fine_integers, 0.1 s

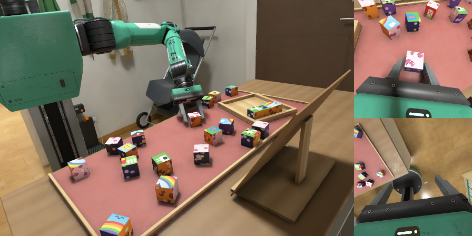R 515 -199 330, 0 0 -100, 0 -100 0, 110. L 393 453 29, 71 -19 -68, -27 -96 0, 52. Base. Camera 1077 73 385, -83 38 -41, 46 88 -11
51469,-19866,33040,31398,-13,-34,11000,39309,45327,2928,27624,-3780,12034,5195,0,0,0

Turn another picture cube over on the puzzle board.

51462,-19873,33035,31406,-13,-18,11000,39339,45308,3022,27705,-3809,11936,5195,6,-1,3
